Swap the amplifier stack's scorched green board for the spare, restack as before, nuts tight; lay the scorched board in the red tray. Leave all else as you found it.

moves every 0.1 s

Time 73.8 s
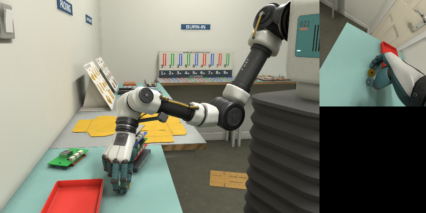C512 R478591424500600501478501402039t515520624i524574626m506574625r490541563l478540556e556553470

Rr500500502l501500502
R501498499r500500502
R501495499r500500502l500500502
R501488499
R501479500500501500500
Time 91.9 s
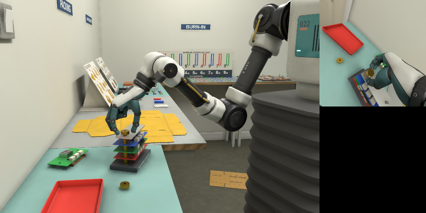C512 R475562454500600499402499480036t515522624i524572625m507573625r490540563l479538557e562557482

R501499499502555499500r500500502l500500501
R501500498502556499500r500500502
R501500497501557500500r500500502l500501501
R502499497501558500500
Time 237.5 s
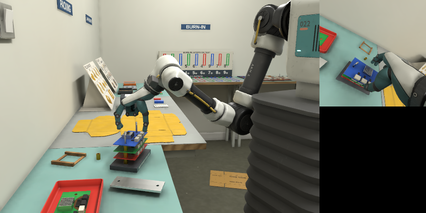C512 R479564469494600502403494523067t515505625i524587626m507587625r490540566l478539559e570560482

R497493532500500499500t500510500i500489500m500488500
R496498544500500498500t500509500i500489500m500488500
R496506552500500498500t500509500i500488500m500488500
R496515551499500498500t500509500i500489500m500495500
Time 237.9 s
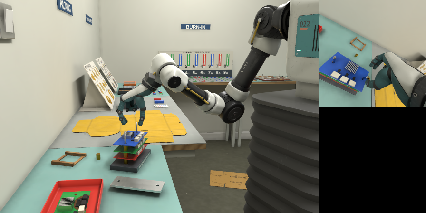C512 R477565486497600502403497523038t515518625i524571626m507571626r490540566l478539559e566556506

R497528540499500498500t500510500i500494500m500494500
R498538528499500498500t500502499i499497499m499496499r500500499
R499541515t500507498i499495499m499493498r500500498l501500499
R500535507500500499500t500503500i500498500m500499500r501500500l501500500
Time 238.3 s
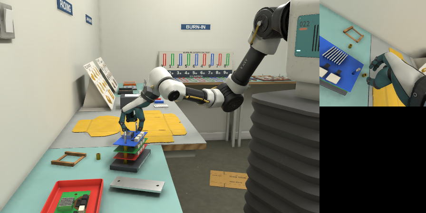C512 R476579497499600500403499523024t515526624i523565625m506565624r490540565l479539559e571550525

R500520501t500509499i500497500m500498500r500500499l500500499
R500507500t500500501i500502501m500502501r500500501l500500501
Ri500502500
hold
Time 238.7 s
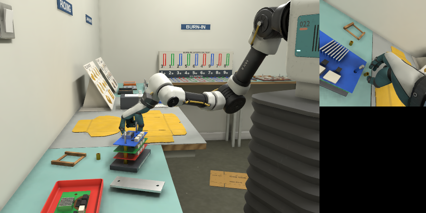C512 R476583497500600500403500523024t515527625i524566625m506567625r490540566l479539559e572551523

R501499499i500501500
R501504499
R502513498
R502519498
R501518498
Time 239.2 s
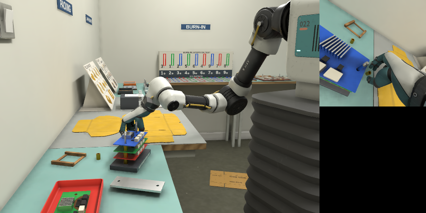C512 R476587497500600501403500523025t515527625i524567626m506567625r490540566l479539559e574553521

R500511499
R500504499500500500500
hold
R501499499
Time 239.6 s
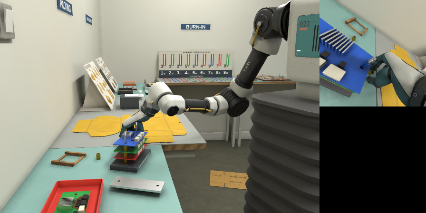C512 R476591497500600500403500523025t515527625i524567626m506567625r490540566l479539559e575554520

hold
Rt500506500i500494500m500495500
hold
Rt500506500i500494500m500495500
Rt500506500i500494500m500495500
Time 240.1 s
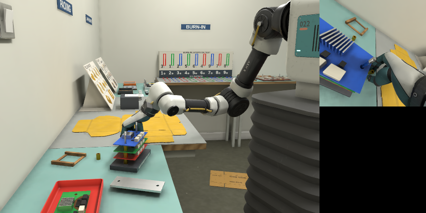C512 R476591497500600500403500523014t515533625i524561626m506562625r490540566l479539559e575554520

Rt500505500i500494500m500495500
Rt500506500i500494500m500495500
Rt500501499i500499499m500495500
Rt500503499i500497499m500499500
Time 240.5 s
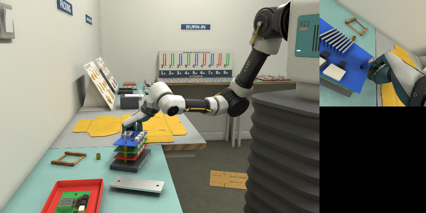C512 R476591497500600500403500523006t515535625i524557626m506557626r490540566l479539559e575554520

Rt501508497i499495498m500498498r500500499l500500499
Rt501510497r500500497l500500497
R501497499t501508498i499496499
R500491499r500500497l501500498
